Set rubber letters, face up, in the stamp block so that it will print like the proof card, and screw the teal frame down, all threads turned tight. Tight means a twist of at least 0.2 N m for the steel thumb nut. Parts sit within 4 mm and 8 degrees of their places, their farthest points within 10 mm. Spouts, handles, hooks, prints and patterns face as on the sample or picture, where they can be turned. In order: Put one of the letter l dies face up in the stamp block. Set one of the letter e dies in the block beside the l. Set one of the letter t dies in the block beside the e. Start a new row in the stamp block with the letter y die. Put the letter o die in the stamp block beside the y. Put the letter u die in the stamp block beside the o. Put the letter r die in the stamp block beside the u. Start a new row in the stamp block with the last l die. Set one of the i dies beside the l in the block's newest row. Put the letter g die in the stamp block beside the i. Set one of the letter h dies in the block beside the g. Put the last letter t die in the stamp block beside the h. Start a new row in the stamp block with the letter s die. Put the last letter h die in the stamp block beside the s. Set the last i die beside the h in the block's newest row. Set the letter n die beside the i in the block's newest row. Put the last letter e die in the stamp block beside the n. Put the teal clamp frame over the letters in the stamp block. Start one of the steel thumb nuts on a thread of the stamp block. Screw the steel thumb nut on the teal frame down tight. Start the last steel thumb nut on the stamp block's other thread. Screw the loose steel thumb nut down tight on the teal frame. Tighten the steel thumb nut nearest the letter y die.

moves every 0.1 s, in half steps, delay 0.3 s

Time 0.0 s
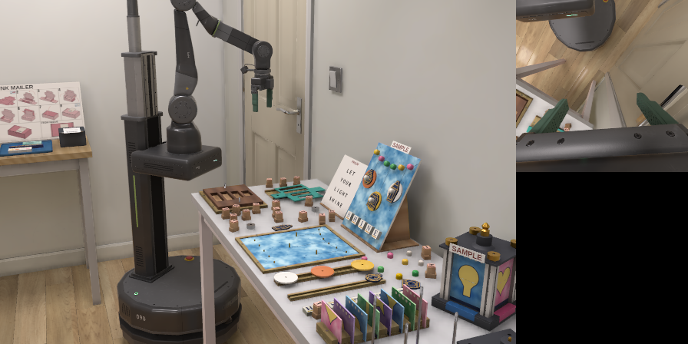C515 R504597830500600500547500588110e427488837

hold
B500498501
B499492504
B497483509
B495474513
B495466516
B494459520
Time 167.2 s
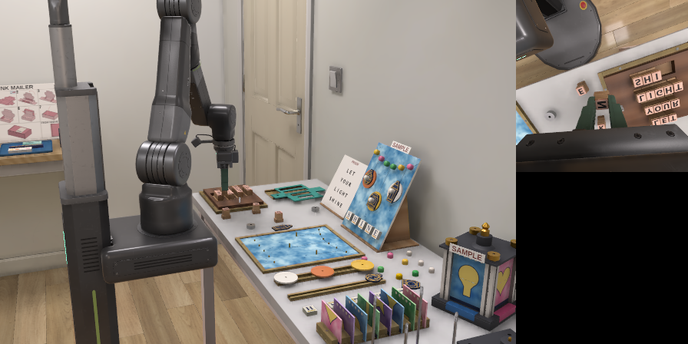C515 R472636692501600500471500596019e446495660

R481500558502400499500
R480500556500402500500
R484500554500404500500
R485504551501410502500
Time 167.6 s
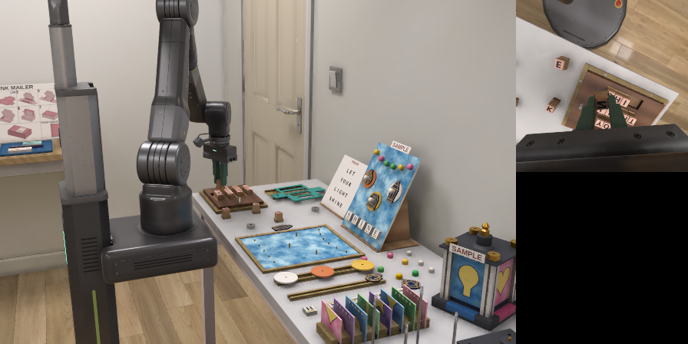C515 R467636707500600500409500541019e444497666

R487510539503430501500
R491516525502452499500
R496516514500474500500
R499512503500490500500
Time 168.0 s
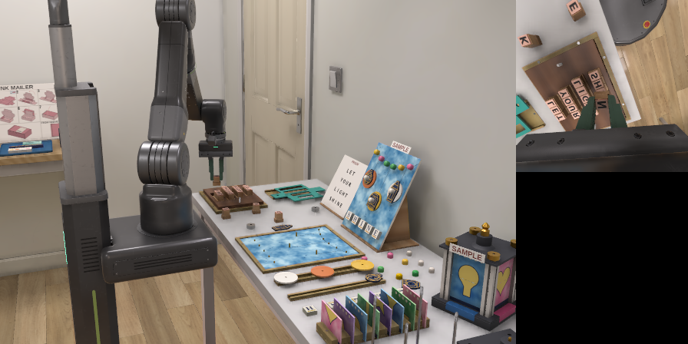C515 R463637718500600500403500478019e442500673

R501506497
hold
hold
hold
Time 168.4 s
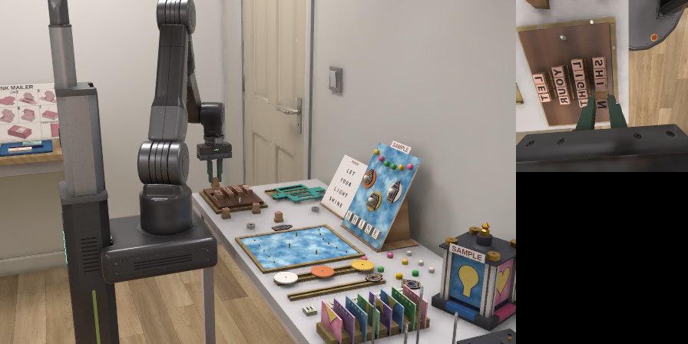C515 R463640720500600500406500466019e442502676

R502504499
R502510499
R500518500
R500524500
R502526499
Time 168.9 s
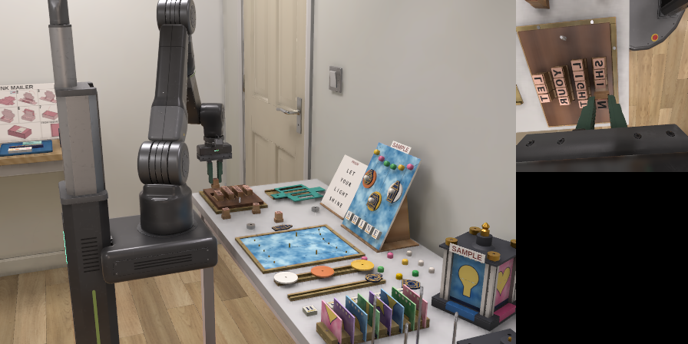C515 R463641720500600500406500466019e442503677

R501526497
R500520496
R500514496
R502510495
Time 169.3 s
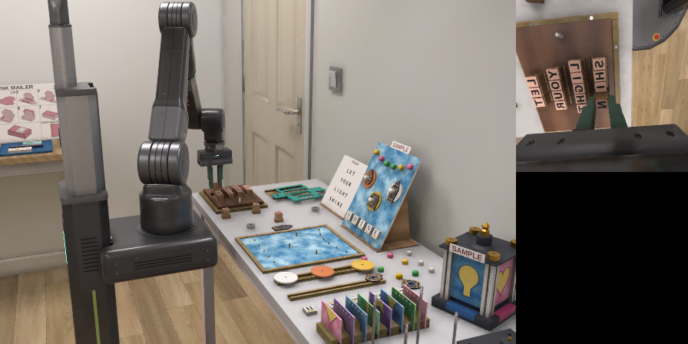C515 R463646720500600500406500466019e443506682

R502508495
R503504496
R501502497
R501502497
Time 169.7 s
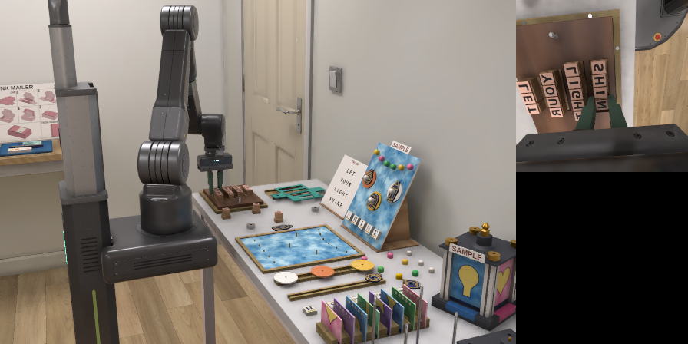C515 R463649719500600500406500466019e443507684

hold
hold
R501502497500500500510
R501502497500500500505
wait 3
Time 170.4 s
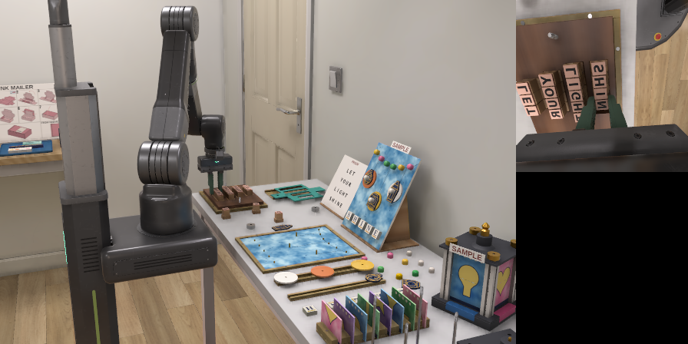C515 R463650719500600501406500466019e443507685

hold
hold
hold
R501496497
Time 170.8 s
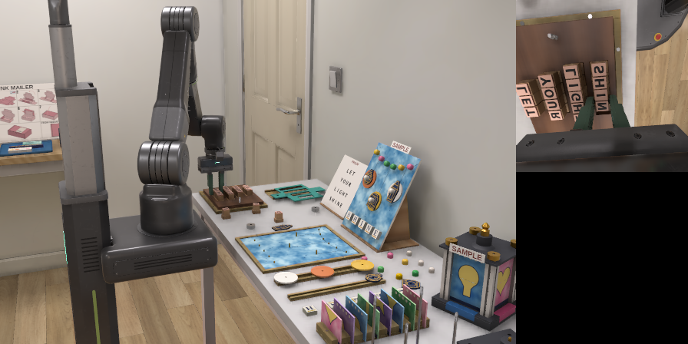C515 R463650719500600500406500466024e443508685

R501492497
R499484498
R500472500
R501466493
R504466482
R510472460500498500506
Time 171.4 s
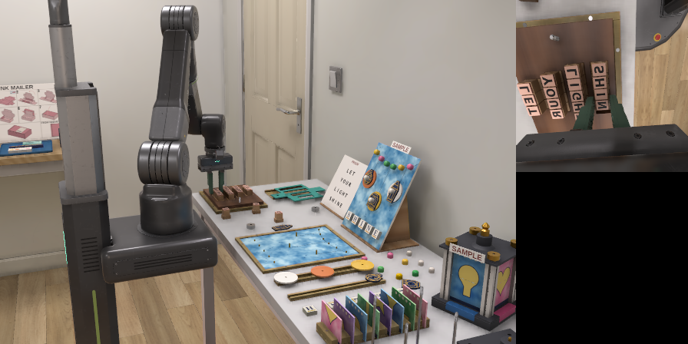C515 R463648719500600500406500466024e443505682

R518480431500496500500
R523490408500494500500
R528496392500494500500
R528502387500494500500
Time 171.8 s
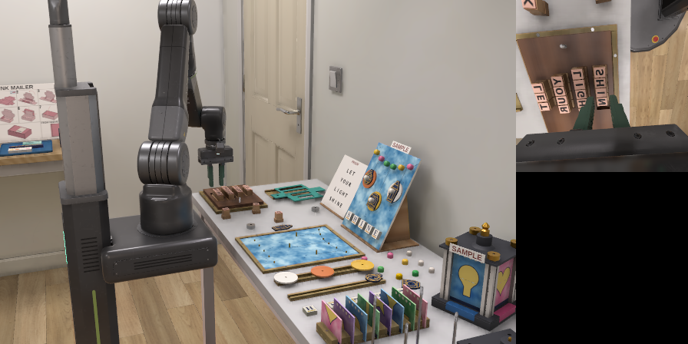C515 R465641713500600501406500465024e444500673

R526506393498494501500
R521512412497496499500
R514518438499498498500
R508520464
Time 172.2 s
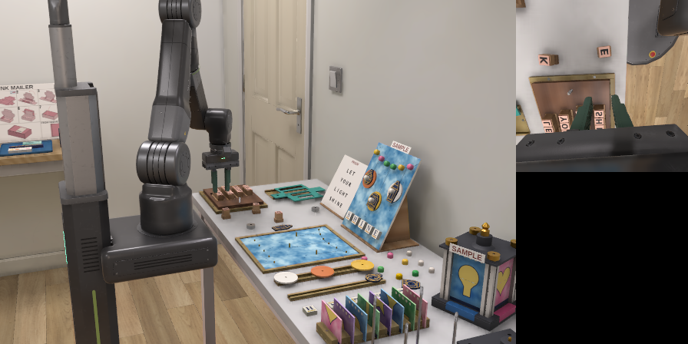C515 R471641690499600501408500461030e448496663

R505518484
R503512496
R500504500500498500500
hold
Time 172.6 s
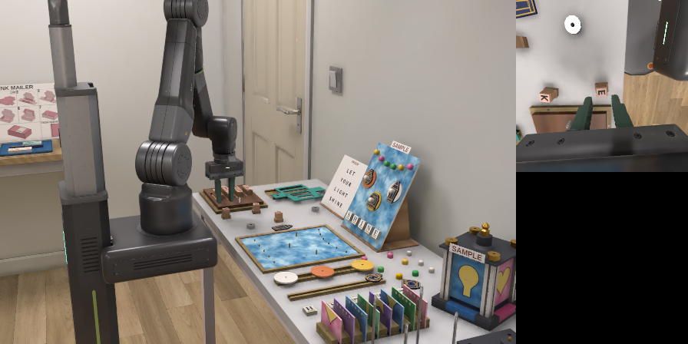C515 R474645678500600500409500459030e452497665

hold
hold
R500502500
R500508500
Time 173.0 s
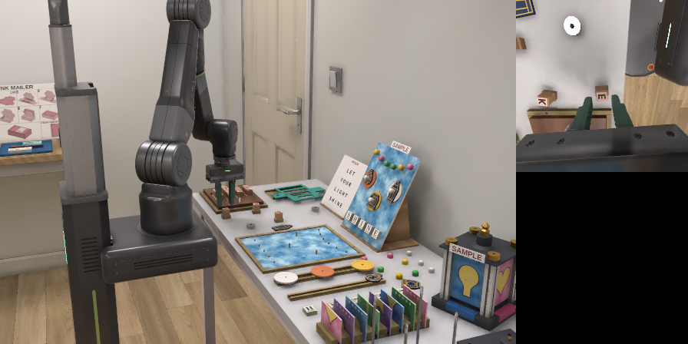C515 R474646678500600500409500458030e452498666

R500514500
R499520498500502500500
R501522497
R502520499
